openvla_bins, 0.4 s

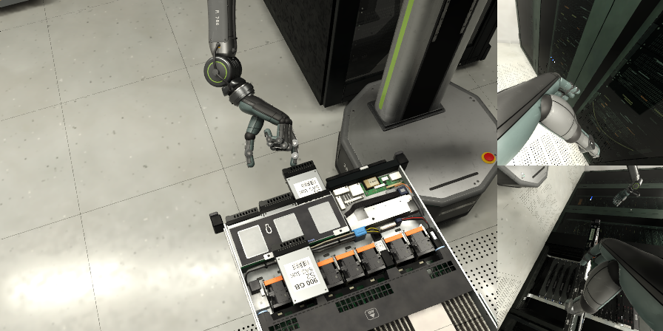R 58 -11 1166, 2 100 6, 100 -1 -5, 58, tips 18 4 148, 19 107 149, 7 52 88, -12 48 78, -26 46 71. L 1109 -21 951, -14 98 11, -99 -14 -2, 114, tips 18 13 147, 25 -124 148, 5 -124 149, -15 -125 145, -33 -123 122. Camera 1741, -5 -52 -86

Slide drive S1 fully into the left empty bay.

139 148 114 128 128 128 129 128 128 128 128 128 128 128 128 128 128 128 128 128 128 128 129 128 128 128 128 128 255 128 128 128 128 128 128 128 128 128 128 128 128 128 128 128
